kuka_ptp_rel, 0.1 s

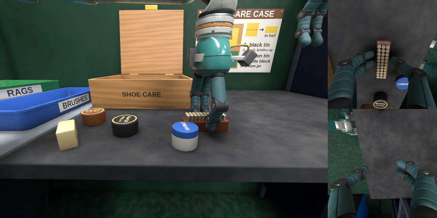R joints 140 96 -88 118 113 -96 53, 435 -293 180, 0 -1 -100, 100 -1 0, 63, tips 0 -41 145, 12 40 147, -12 40 147. L joints 122 28 -78 95 -88 87 -83, 438 -86 24, 1 -1 -100, -100 -7 0, 35, tips 0 26 146, 12 -26 146, -12 -26 146. Torso joints 328. Base. Head 0 17. Camera 182 0 124, 96 0 -29, 0 -100 0

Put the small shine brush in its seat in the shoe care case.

R: GRIP(63.7)
L: GRIP(25.8)
L: SET_thumb({thumb_x 0.0, thumb_y -2.4, thumb_z 0.0})
L: SET_index({index_x 0.0, index_y 3.2, index_z 0.0})
L: SET_middle({middle_x 0.0, middle_y 3.2, middle_z 0.0})
